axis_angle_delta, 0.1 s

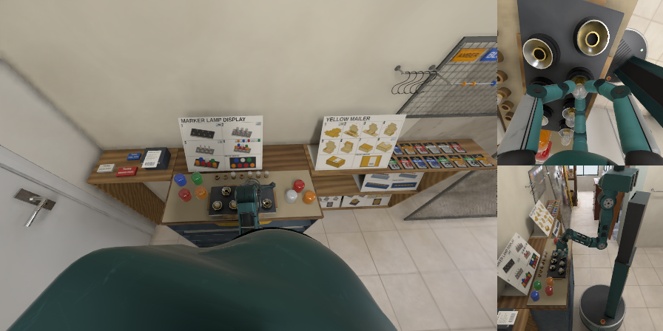R 366 149 75, 0 1 -100, -98 -19 0, 18, tips 0 -17 151, 14 8 151, -16 9 151. Base. Head 25 55. Camera 93 31 801, 52 25 -82, 43 -90 0

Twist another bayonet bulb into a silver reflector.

position: 0.0 0.0 -0.3; rotation: 0.00 0.01 -1.00 25.2; gripper: 0.4; thumb: 0.0 1.8 -1.0; index: -2.3 -1.4 -1.5; middle: 2.4 -1.5 -1.6
head: -0.1 0.0
